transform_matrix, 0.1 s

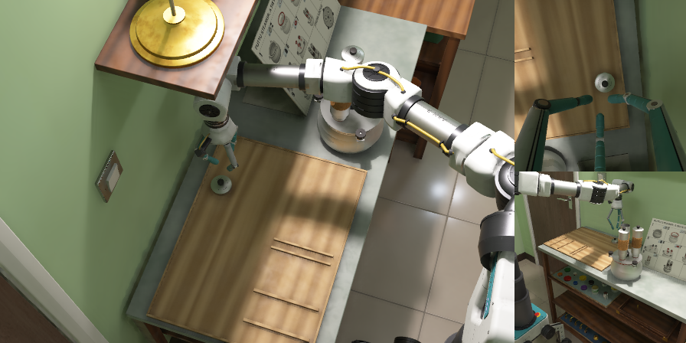R 684 -322 133, -1 -1 -100, 74 -67 -1, 31, tips 0 -22 200, 19 11 199, -19 11 199. Base. Camera 277 490 1747, 17 -44 -88, -96 -29 -4
matrix: 0.673 0.739 -0.013 0.684 0.739 -0.673 -0.007 -0.322 -0.014 -0.005 -1.000 0.133; gripper: 0.031; thumb: 0.000 -0.022 0.200; index: 0.019 0.011 0.199; middle: -0.019 0.011 0.199
base: 0.000 0.000 0.000

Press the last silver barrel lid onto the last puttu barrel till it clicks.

matrix: 0.667 0.745 -0.003 0.699 0.745 -0.667 -0.001 -0.306 -0.003 -0.002 -1.000 0.084; gripper: 0.032; thumb: 0.000 -0.021 0.200
